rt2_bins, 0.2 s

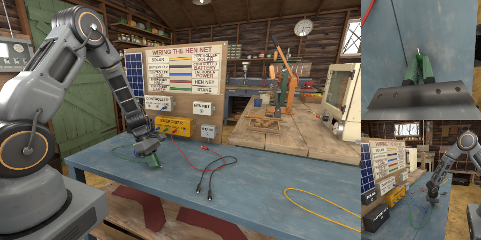R 425 -94 19, 0 -39 -92, -100 0 0, 12. Base. Camera -89 -457 375, 87 41 -28, 43 -90 -1

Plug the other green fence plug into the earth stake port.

0 128 128 130 128 128 128 255 128 128 128
